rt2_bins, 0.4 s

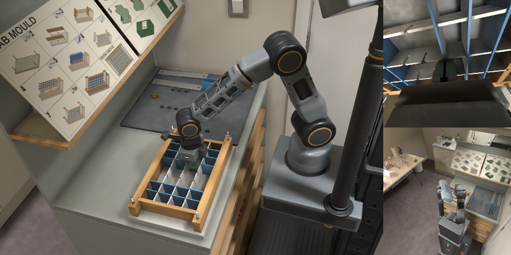R 404 207 65, 0 0 -100, 5 -100 0, 2. Base. Camera 18 934 968, 34 -66 -67, -92 -37 -10

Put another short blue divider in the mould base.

0 128 128 128 128 128 128 221 128 128 128
